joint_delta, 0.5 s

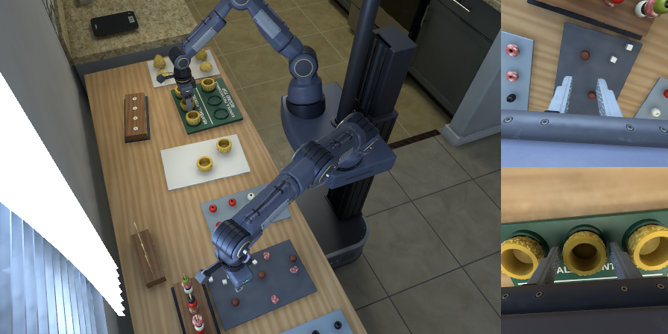R joints 25 38 14 87 -34 55 6, 508 -347 47, 0 0 -100, -1 -100 0, 67. L joints 21 56 -11 22 -9 93 -17, 599 506 166, 0 0 -100, 19 -98 0, 33. Torso joints 536. Base. Camera 716 932 1191, -22 -59 -78, -93 36 0

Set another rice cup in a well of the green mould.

R478458512488522559498500 L500500500499500500500500
